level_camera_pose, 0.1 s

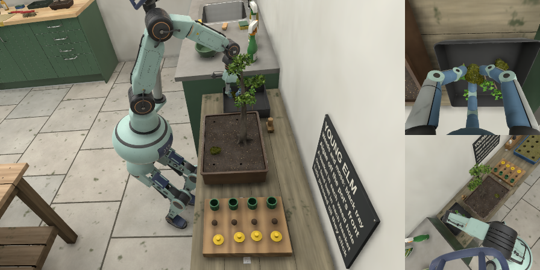R 61 800 1160, 1 100 -1, 55 0 83, 25, tips 0 -20 147, 18 10 147, -17 10 146. Base. Camera 911, -8 68 73, 99 12 0
R515700540501600499555500583025t500500500i500500500m500500500 B500500500

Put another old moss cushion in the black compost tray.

R516710542501600500554500584021t500502499i498499499m502499499
